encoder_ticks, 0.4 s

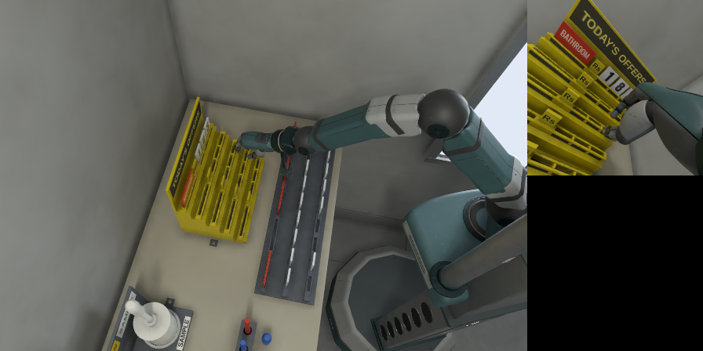R joints -56 43 98 -17 -3, 436 575 159, 21 26 -94, 50 80 33, 10, tips 15 29 124, 15 65 125, 6 43 74. Torso joints 703. Base. Camera -200 691 1245, 45 -13 -88, -22 -98 3
1414,2536,3162,1851,2016,10,15,29,124,15,65,125,6,43,74,703,0,0,2048

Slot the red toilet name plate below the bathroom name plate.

1395,2496,3314,1843,2085,9,15,29,124,15,64,125,6,44,74,703,0,0,2048
